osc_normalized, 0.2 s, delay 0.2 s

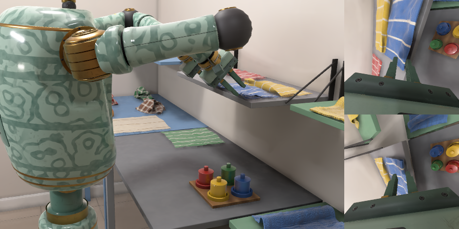R 525 -103 1169, 74 -5 -68, -67 7 -74, 23. L 537 67 1170, 74 -7 -67, -67 4 -74, 23. Base. Camera -145 -1124 1408, 39 88 -26, 92 -40 1

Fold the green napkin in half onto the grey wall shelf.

[-0.067, 0.003, 0.032, 0.002, 0.013, -0.002, 0.53, -0.061, 0.004, 0.041, -0.006, 0.026, 0.000, 0.53, 0.000, 0.000, 0.000]
